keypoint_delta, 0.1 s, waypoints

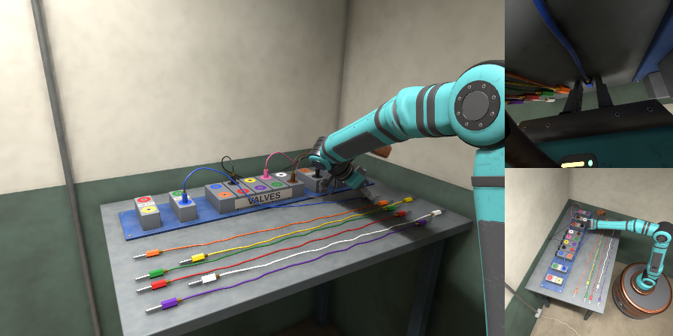R 378 436 1005, 71 68 18, -25 0 97, 24. Base. Camera 452, 0 32 95, 100 0 0

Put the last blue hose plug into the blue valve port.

R500501501493501521505501475 B500500500
